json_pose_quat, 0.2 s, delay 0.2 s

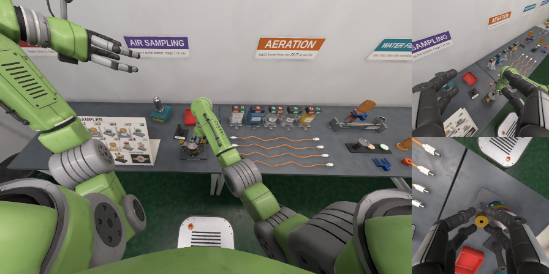R 527 30 140, 0 -1 -100, -51 86 -1, 14, tips 18 -15 146, 18 15 147, -18 14 146, -18 -15 147. L 517 251 595, 62 -54 -57, -66 -75 0, 85, tips 18 50 147, 18 -50 147, -18 -50 147, -18 50 147. Base. Camera 106 4 785, 57 2 -82, 3 -100 0
{"right": {"position": [0.527, 0.030, 0.140], "rotation": [0.000, 0.265, -0.964, 0.004], "gripper": 0.014, "thumb": [0.018, -0.015, 0.146], "index": [0.018, 0.015, 0.147], "middle": [-0.018, 0.014, 0.146], "ring": [-0.018, -0.015, 0.147]}, "left": {"position": [0.517, 0.251, 0.595], "rotation": [0.164, 0.830, -0.312, 0.433], "gripper": 0.085, "thumb": [0.018, 0.050, 0.147], "index": [0.018, -0.050, 0.147], "middle": [-0.018, -0.050, 0.147], "ring": [-0.018, 0.050, 0.147]}, "base": [0.000, 0.000, 0.000]}

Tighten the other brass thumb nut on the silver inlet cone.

{"right": {"position": [0.528, 0.030, 0.141], "rotation": [0.000, 0.674, -0.738, 0.003], "middle": [-0.018, 0.014, 0.147]}, "left": {"rotation": [0.163, 0.830, -0.312, 0.433], "index": [0.018, -0.051, 0.146], "middle": [-0.018, -0.051, 0.147], "ring": [-0.018, 0.051, 0.147]}}
